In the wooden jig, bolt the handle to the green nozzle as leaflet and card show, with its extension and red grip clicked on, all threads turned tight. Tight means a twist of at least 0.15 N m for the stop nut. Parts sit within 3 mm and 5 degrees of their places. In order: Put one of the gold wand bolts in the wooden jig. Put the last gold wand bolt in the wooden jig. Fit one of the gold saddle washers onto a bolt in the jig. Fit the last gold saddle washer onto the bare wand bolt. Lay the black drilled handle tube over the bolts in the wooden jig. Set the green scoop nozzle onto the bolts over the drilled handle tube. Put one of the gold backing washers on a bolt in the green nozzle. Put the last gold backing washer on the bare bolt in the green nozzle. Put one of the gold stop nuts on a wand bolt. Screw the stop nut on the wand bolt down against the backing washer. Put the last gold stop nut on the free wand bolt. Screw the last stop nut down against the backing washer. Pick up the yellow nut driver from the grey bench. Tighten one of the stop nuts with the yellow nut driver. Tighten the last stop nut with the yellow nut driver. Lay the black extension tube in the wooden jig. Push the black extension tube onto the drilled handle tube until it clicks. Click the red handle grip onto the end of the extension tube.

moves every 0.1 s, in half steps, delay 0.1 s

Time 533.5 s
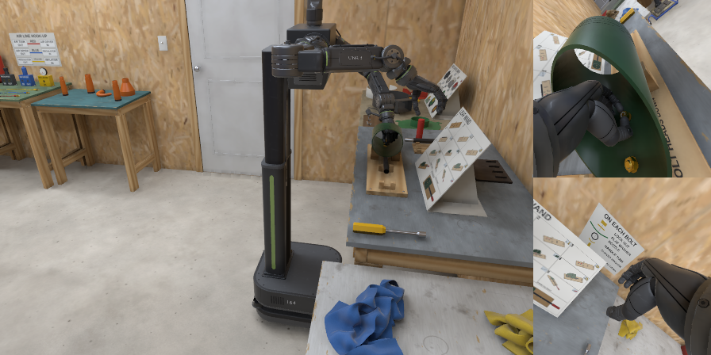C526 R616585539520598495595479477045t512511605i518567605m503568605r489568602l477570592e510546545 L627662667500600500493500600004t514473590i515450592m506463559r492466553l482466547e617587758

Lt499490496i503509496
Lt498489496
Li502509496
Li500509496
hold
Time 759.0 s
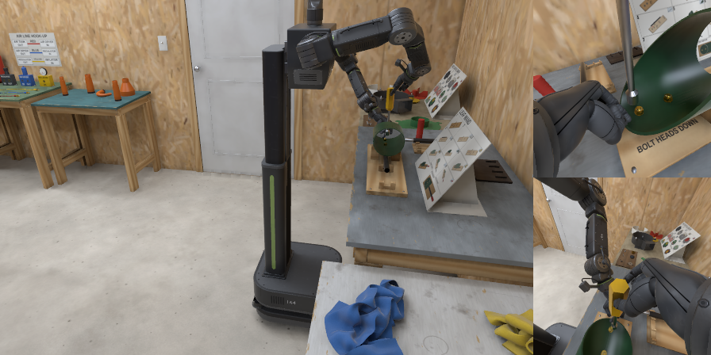C526 R631605682450585517531499595011t508526603i513561604m505538552r491536547l481536542e607530603 L631661689489587451404503527000t517463568i516467601m505464563r491466555l481468550e598584779

R498496502500468500500e512542514
R500496500500466500500e512546518
R500496500500466500500e511542522
R498498500500466500500e511542526
R498498502500466500500t510536479e509544528
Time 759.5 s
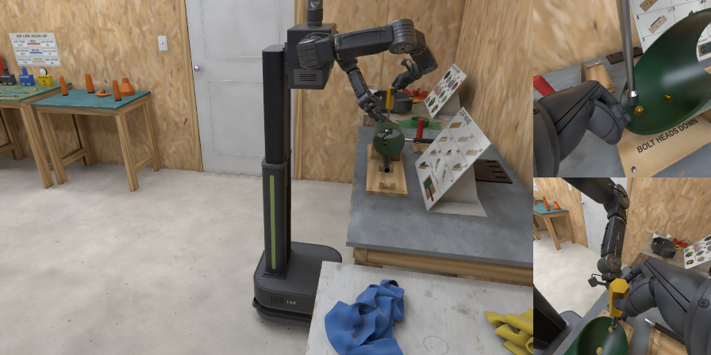C526 R632605682447585504506499600011t509526603i513561604m505538552r491536547l481536542e610539606 L631661689489587451404503527000t517463568i516467601m505464563r491466555l481468550e598584779

R498498500500466500500e509544532
R498498500500472500500
hold
hold
hold
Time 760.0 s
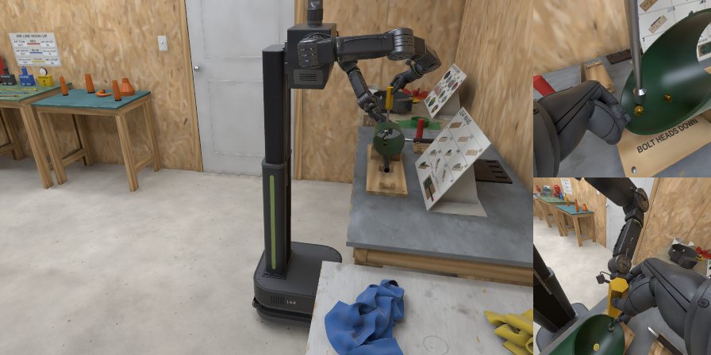C526 R632605682447584493487499599011t512526603i512561604m505538552r491536547l481536542e611546612 L631661689489587451404503527000t517463568i516467601m505464563r491466555l481468550e598584779

hold
R496502500e500512498
R496506500500500498500e500516496
R496510500e500520496
R496512500e500520498
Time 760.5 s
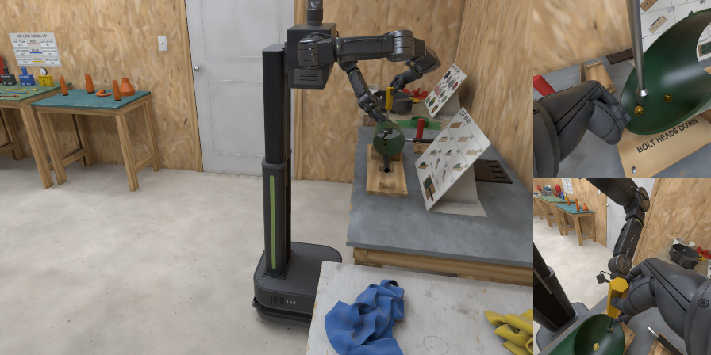C526 R632606682447585493486500599011t513526603i512561604m505538552r491536547l481536542e611547611 L631661689489587451404503527000t517463568i516467601m505464563r491466555l481468550e598584779

R496512500e500522498
R494510500e502522500
R494508500
hold
hold
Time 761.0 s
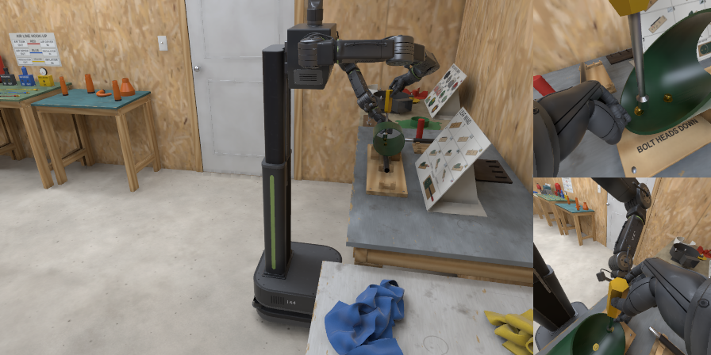C526 R631608682448585493486500599011t513526603i512561604m505538552r491536547l481536542e611551611 L631661689489587451404503527000t517463568i516467601m505464563r491466555l481468550e598584779

R498498498
Rt505537479
hold
hold
Li499495502
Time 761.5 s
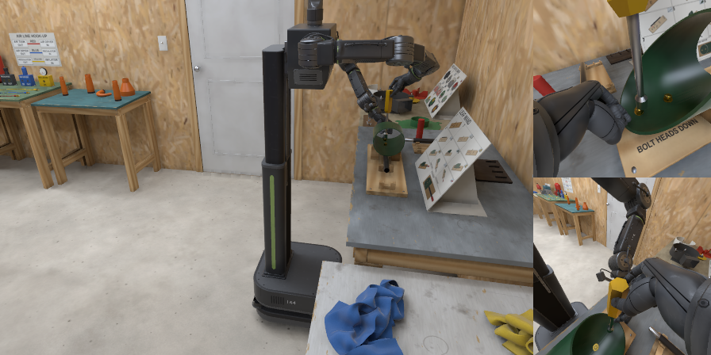C526 R631608682448585493486500599011t512526603i512561604m505538552r491536547l481536542e611551611 L631661689489587451404503527000t517463568i516467601m505464563r491466555l481468550e598584779

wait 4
Li499496502
hold
hold
Rt504536479
hold
Li499496502
hold
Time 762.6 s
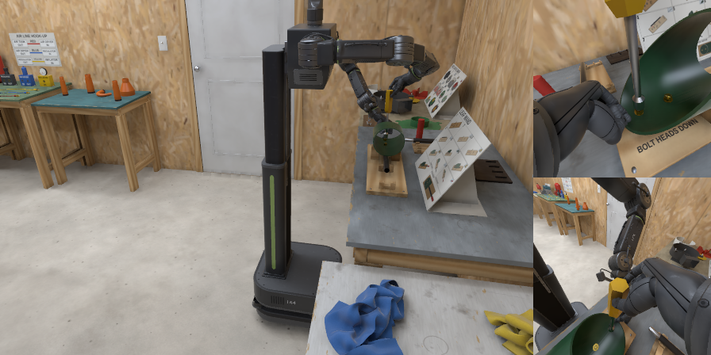C526 R631608682448585493486500599011t511526603i512561604m505538552r491536547l481536542e611551611 L631661689489587451404503527000t517463568i516467601m505464563r491466555l481468550e598584779

hold
hold
hold
hold
hold
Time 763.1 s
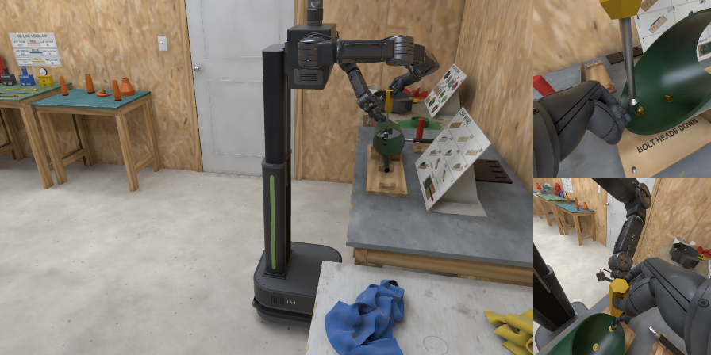C526 R631608682448585493486500599011t508526603i513561604m505538552r491536547l481536542e611551611 L631661689489587451404503527000t517463568i516467601m505464563r491466555l481468550e598584779

Rt509536480i508456475
hold
R496502500
R494504502500498500500e500516502 Le502502498
R494506502e498522500 Li499495502
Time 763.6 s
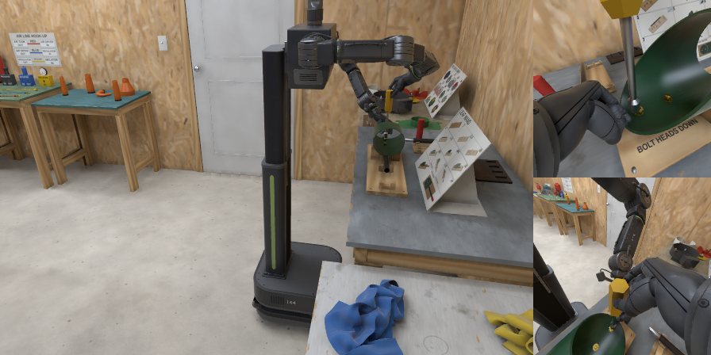C526 R631608682448585493486500599011t509526603i513561604m505538552r491536547l481536542e611552611 L631661689489587451404503527000t517463568i516467601m505464563r491466555l481468550e598584779

R494504502e500522502
R498498498e500498504
Rt509536479e500496504
hold
R496498498
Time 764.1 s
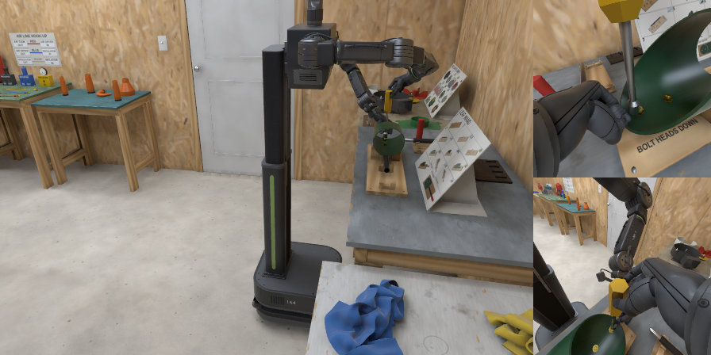C526 R631609683448585493486500599011t510526603i513561604m505538552r491536547l481536542e611553611 L631661689489587451404503527000t517463568i516466601m505464563r491466555l481468550e598584779

hold
R496498498 Li499496502
hold
R498498500
R498498502
R498498504502500500500e500514504
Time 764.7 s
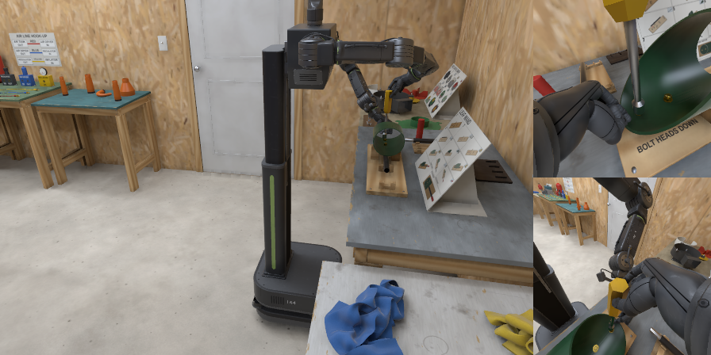C526 R631609683448585492486500599011t511526603i513561604m505538552r491536547l481536542e611553611 L631661689489587451404503527000t517463568i516467601m505464563r491466555l481468550e598584779

R496496502e500516500
R496494500e500518498
R496492498500502500500e500514496
Re500508498
hold
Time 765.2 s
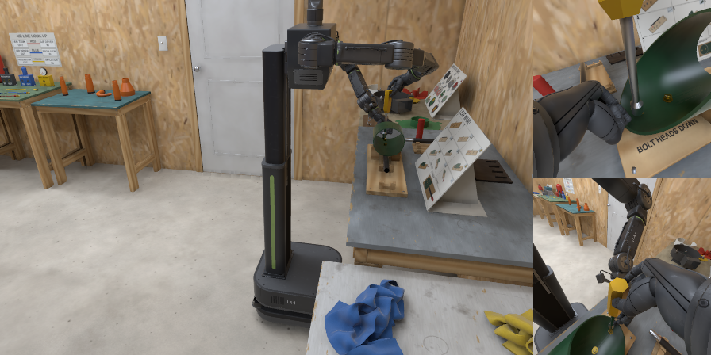C526 R630608684448585493486499599011t511526603i513561604m505538552r491536547l481536542e611556610 L631661689489587451404503527000t517463568i516467601m505464563r491466555l481468550e598584779

hold
hold
hold
R498498496e500510500
R498500496e500516500
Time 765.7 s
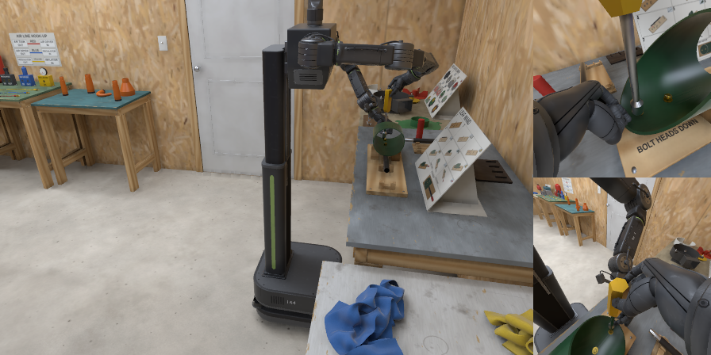C526 R630608684447585493486499599011t511526603i513561604m505538552r491536547l481536542e611556610 L631661689489587451404503527000t517463568i516467601m505464563r491466555l481468550e598584779

R498502494e500518500
R498502496e500514502
R498502496
R496504498
hold
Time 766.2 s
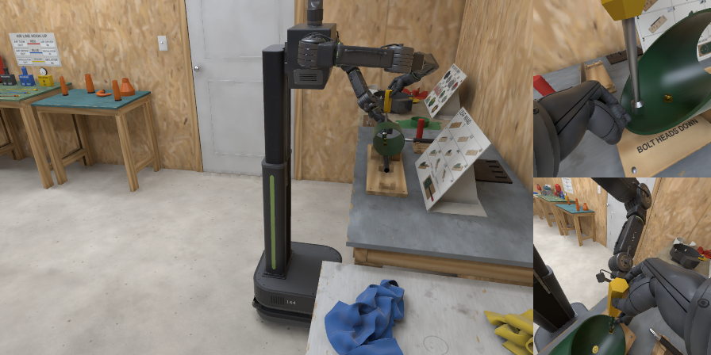C526 R631609683447585493486499599011t511526603i513561604m505538552r491536547l481536542e611559609 L631661689489587451404503527000t517463568i516467601m505464563r491466555l481468550e598584779

R498504498
R498504498
hold
R496498498
hold
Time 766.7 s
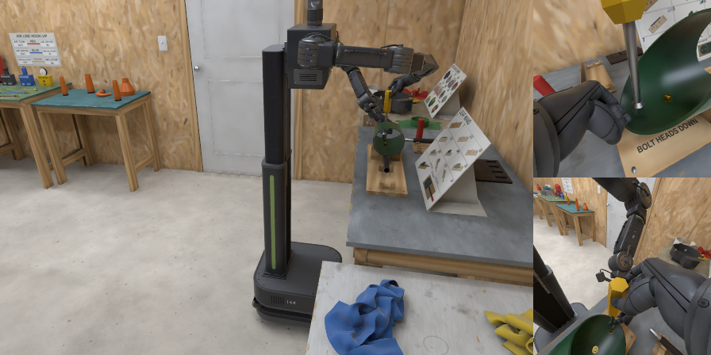C526 R630609683447585493486499599011t512526603i513561604m505538552r491536547l481536542e611559609 L631661689489587451404503527000t517463568i516466602m505464563r491466555l481468550e598584779

R498498498
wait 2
Li499495502
hold
R496498502498500502500
R496496502
R496494502 Li499496502
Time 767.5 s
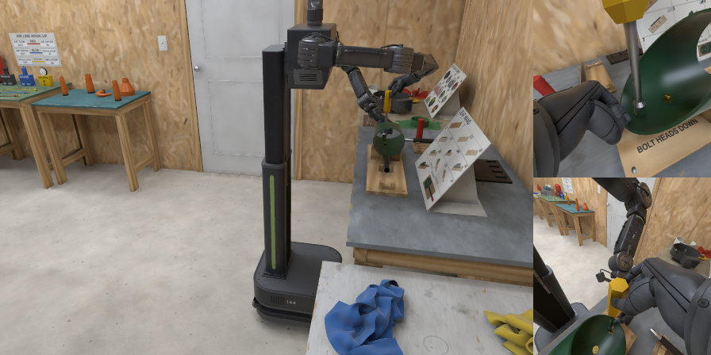C526 R630609684447584493486500599011t512526603i513561604m505538552r491536547l481536542e611559609 L631661689489587451404503527000t517463568i516466601m505464563r491466555l481468550e598584779

R496492500
hold
hold
hold
hold
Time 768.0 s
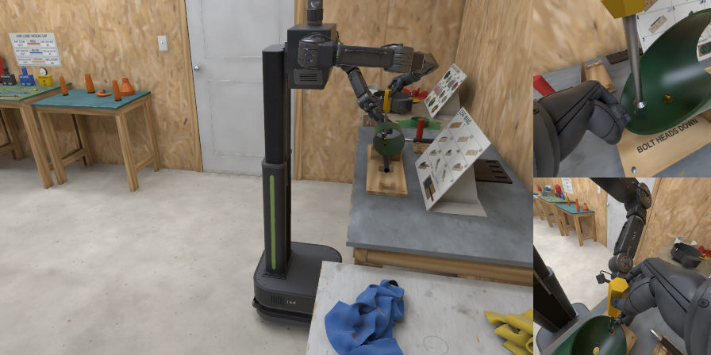C526 R630608684447584493486500599011t512526603i513561604m505538552r491536547l481536542e611558610 L631661689489587451404503527000t517463568i516467601m505464563r491466555l481468550e598584779

R498498496
R498498494500498498500
R498498494
R498500494502500498500
hold
R498502496
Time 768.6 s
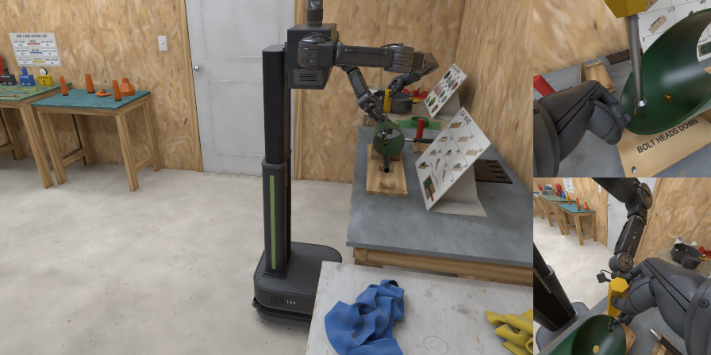C526 R630608683447585493486500599011t512526603i513561604m505538552r491536547l481536542e611558609 L631661689489587451404503527000t517463568i516467601m505464563r491466555l481468550e598584779

R498502498
R498504498
R498504498
R498504498
R498504498
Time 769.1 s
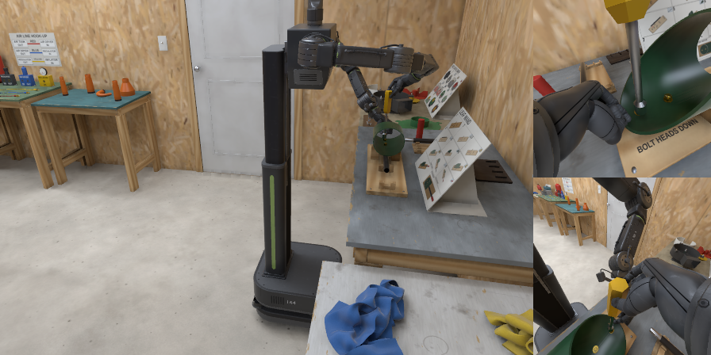C526 R630609683447585493486499599011t512526603i513561604m505538552r491536547l481536542e611559609 L631661689489587451404503527000t517463568i516466601m505464563r491466555l481468550e598584779

R498498498
hold
hold
hold
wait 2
R496492498
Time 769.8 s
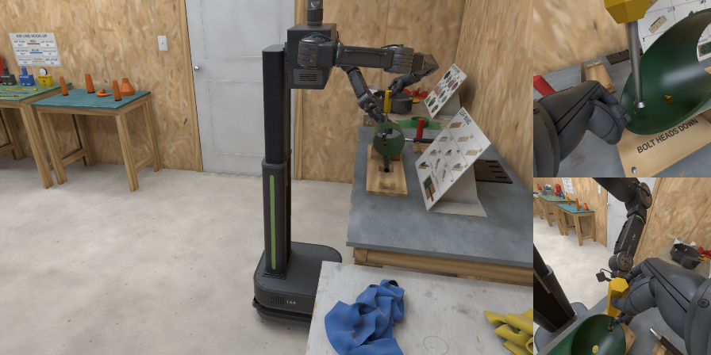C526 R631609683447585493486499599011t513526603i513561604m505538552r491536547l481536542e611559609 L631661689489587451404503527000t517463568i516467601m505464563r491466555l481468550e598584779

R496486498
R496480498
R496480498498500500500
R496484498
hold
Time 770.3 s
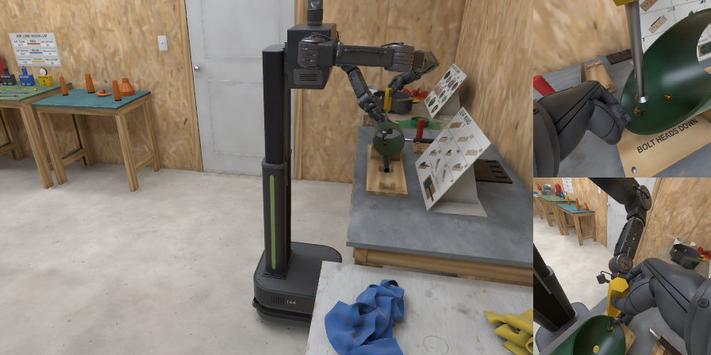C526 R630606683447585493486500599011t513526603i513561604m505538552r491536547l481536542e611557609 L631661689489587451404503527000t517463568i516467601m505464563r491466555l481468550e598584779

hold
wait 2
R498504498t505536480i508456475
R496508498502500500500
R496512500
R496512498
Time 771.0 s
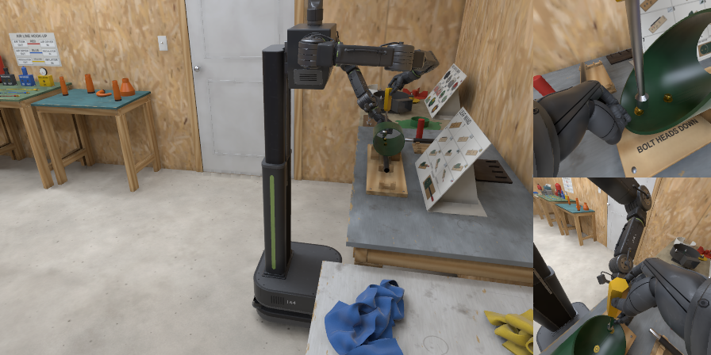C526 R630606683447585493486500599011t512526603i513561604m505538552r491536547l481536542e611557609 L631661689489587451404503527000t517463568i516467601m505464563r491466555l481468550e598584779

R496508498
R496504498
hold
hold
hold
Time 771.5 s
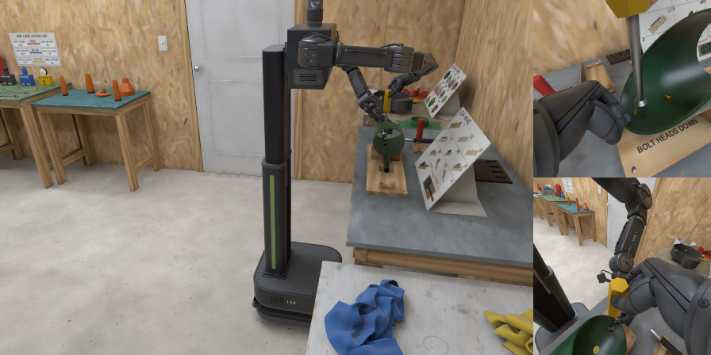C526 R630608683447585493486499599011t512526603i513561604m505538552r491536547l481536542e611558609 L631661689489587451404503527000t517463568i516467601m505464563r491466555l481468550e598584779

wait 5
R498500498
R498502498
R496504496
R496506496
R496508496
R498508498
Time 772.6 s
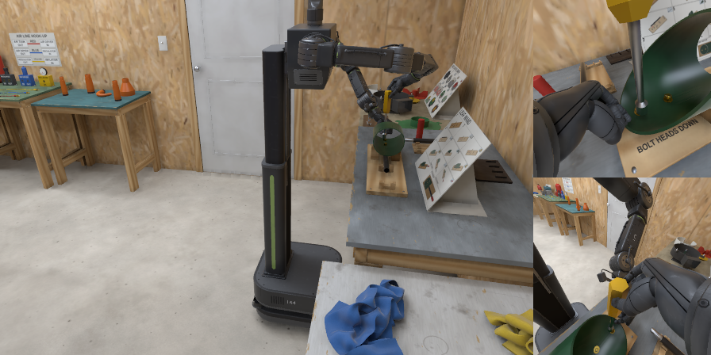C526 R630609683447585493486499599011t512526603i513561604m505538552r491536547l481536542e611559608 L631661689489587451404503527000t517463568i516466602m505464563r491466555l481468550e598584779

R498498498
hold
hold
hold
hold
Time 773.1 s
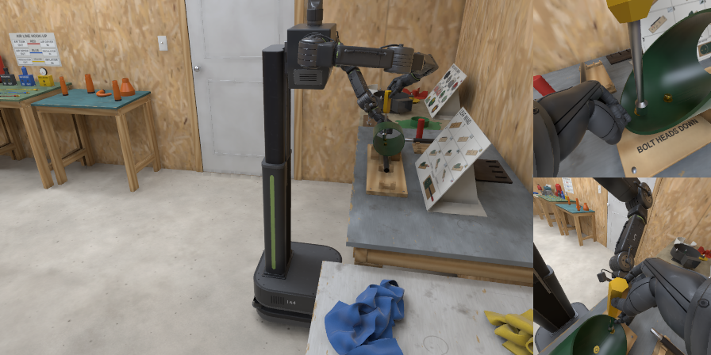C526 R630609683447585493486499599011t512526603i513561604m505538552r491536547l481536542e611559609 L631661689489587451404503527000t517463568i516467601m505464563r491466555l481468550e598584779

hold
R498492498
R498486498 Li499495502
R498480498
R496480498
hold
R496492498 Li499496502
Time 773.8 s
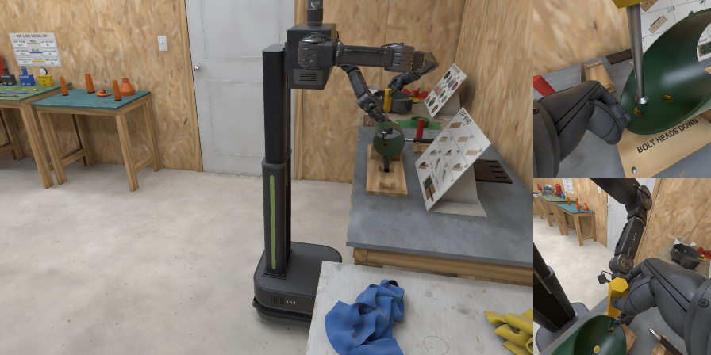C526 R630607683447585493486500599011t512526603i513561604m505538552r491536547l481536542e611557608 L631661689489587451404503527000t517463568i516466601m505464563r491466555l481468550e598584779

hold
hold
hold
R500502498
R500508500
R502510500t504536481
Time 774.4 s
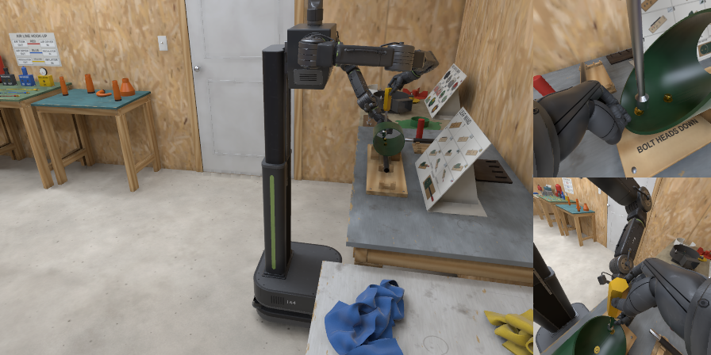C526 R630606683447585493486499599011t512526603i513561604m505538552r491536547l481536542e611557608 L631661689489587451404503527000t517463568i516466601m505464563r491466555l481468550e598584779

R502512500500498500500
hold
R498504498
hold
Rt508536480
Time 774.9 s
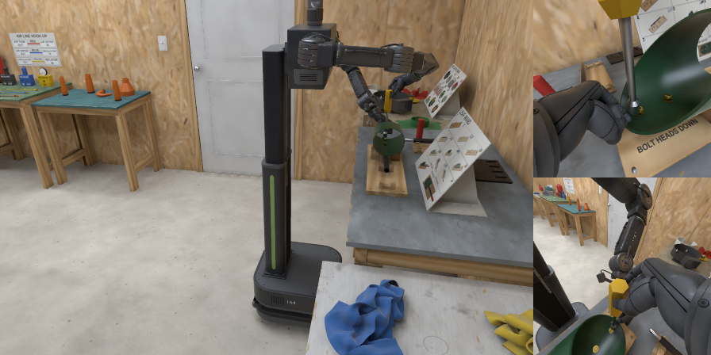C526 R631608683447585493485499599011t509525603i513561604m505538552r491536547l481536542e611558609 L631661689489587451404503527000t517463568i516467601m505464563r491466555l481468550e598584779

hold
hold
hold
hold
hold
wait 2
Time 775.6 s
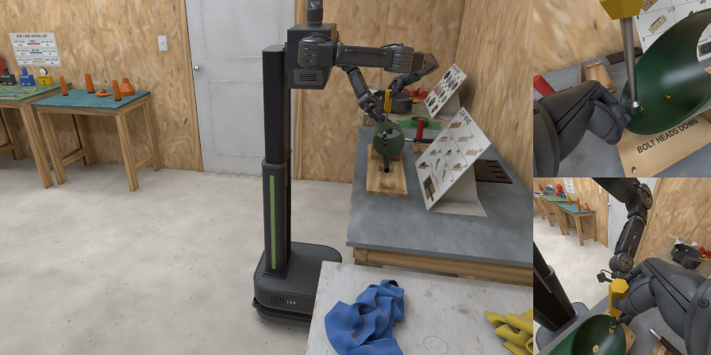C526 R630608683447585493485500599011t509525603i513561604m505538552r491536547l481536542e611558609 L631661689489587451404503527000t517463568i516466601m505464563r491466555l481468550e598584779

hold
hold
hold
hold
hold
Rt509536480
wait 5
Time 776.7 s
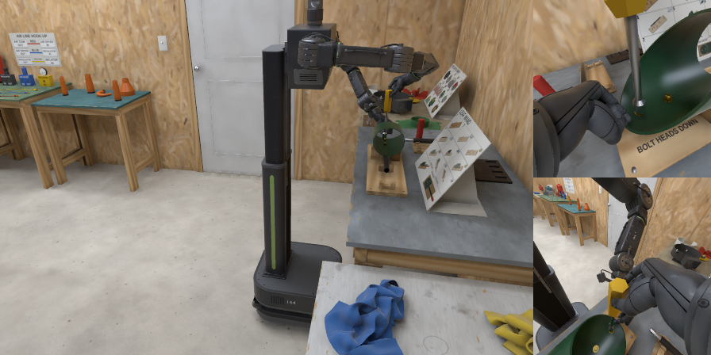C526 R630608683447585493485500599011t512525604i513560604m505538552r491536547l481536542e611558609 L631661689489587451404503527000t517463568i516466601m505464563r491466555l481468550e598584779

hold
hold
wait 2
R496500496500502500500
R496502494
R496504494
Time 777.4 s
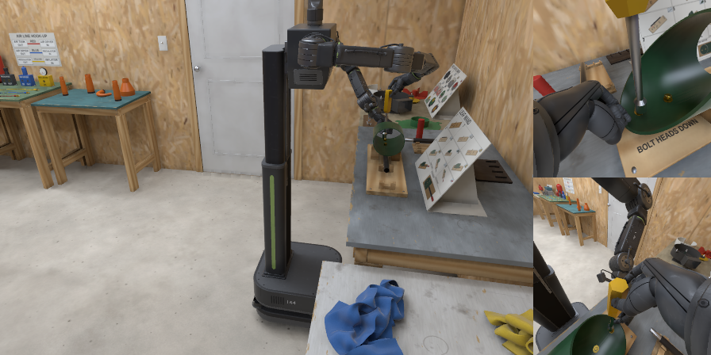C526 R630608683447585493486500599011t512525604i513560604m505538552r491536547l481536542e611558609 L631661689489587451404503527000t517463568i516466601m505464563r491466555l481468550e598584779

R496506494
R496506496
R496506496
R498498498
Li499497501
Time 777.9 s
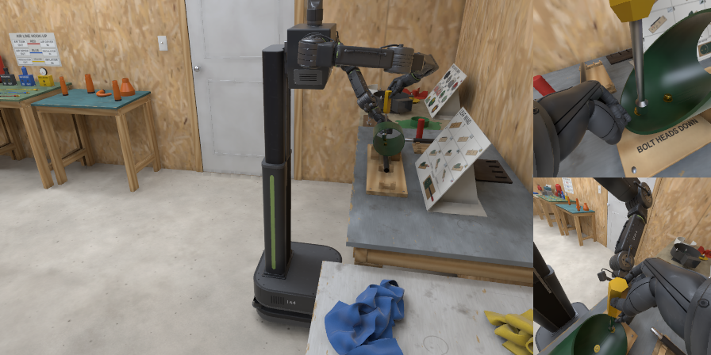C526 R630609682447585493486499599011t514525604i513560604m505538552r491536547l481536542e611559608 L631661689489587451404503527000t517463568i516466602m505464563r491466555l481468550e598584779

hold
hold
hold
Rt504537479
R496498496
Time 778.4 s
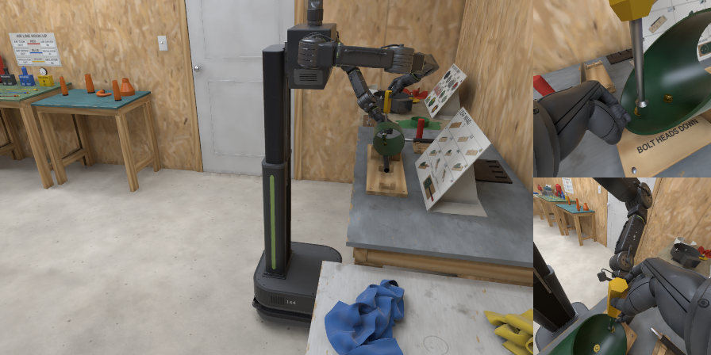C526 R630609682447585493486499599011t513525604i513560604m505538552r491536547l481536542e611559608 L631661689489587451404503527000t517463568i516467601m505464563r491466555l481468550e598584779

R494498494498500500500 Li499498501
R492498494
R492498494 Li500498501
R492498494 Li500498501
R494494494 L498502498i500499501
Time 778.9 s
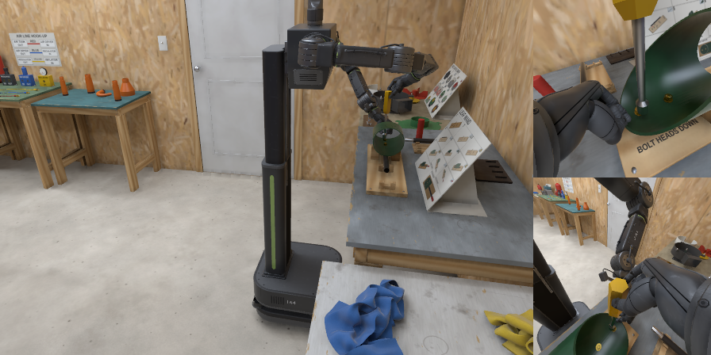C526 R629609682447585492486500599011t511525604i513560604m505538552r491536547l481536542e611558607 L631661689489587451404503527000t517463568i516467601m505464563r491466555l481468550e598584779

hold
R496494498
L498504498
hold
L496502498i499496502
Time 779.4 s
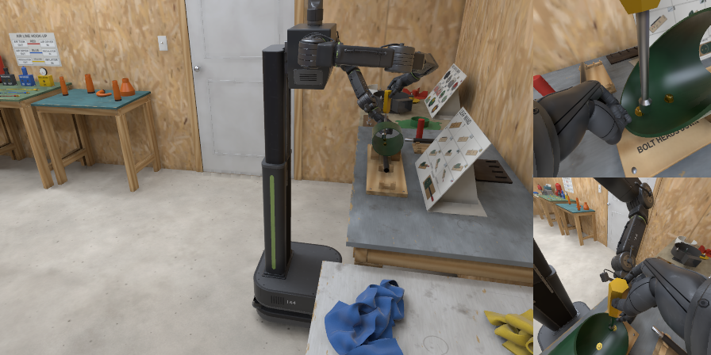C526 R629608681447585492486500599011t511525604i513560604m505538552r491536547l481536542e611558607 L632661689489587451404503527000t517463568i516469600m505464563r491466555l481468550e598584778

hold
R498498498 L498502498
Li499495502
R500498500
Li498494503
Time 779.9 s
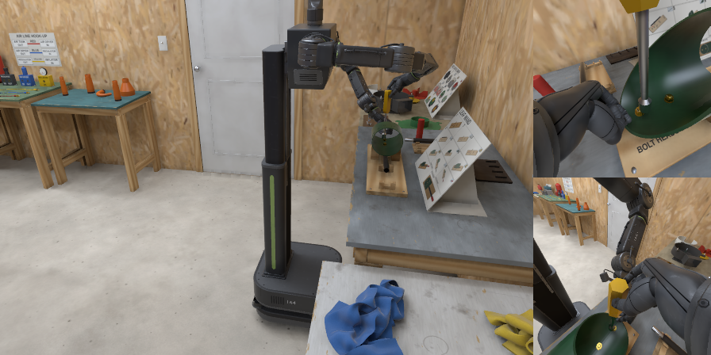C526 R629608681447584492486500599011t511525604i513560604m505538552r491536547l481536542e611558607 L631661689489587451404503527000t517463568i516469600m505464563r491466555l481468550e598585778

R502498502502500498500
R502498502
R502498502 L498504498
R502500500
R500502500 L498504498i498494502
